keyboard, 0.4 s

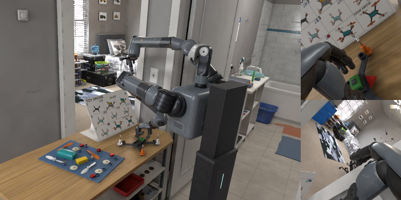R -108 358 1726, 11 90 41, -30 -37 88, 96, tips 17 -13 122, 29 106 123, 6 107 125, -18 107 121. L 17 770 1499, -12 99 12, 84 16 -52, 47, tips 17 -16 124, 26 -79 125, 6 -79 124, -13 -40 66. Base. Camera 828, 3 32 95, 100 -8 0

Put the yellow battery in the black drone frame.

L> a19 r24 s16 q7 l1 z5
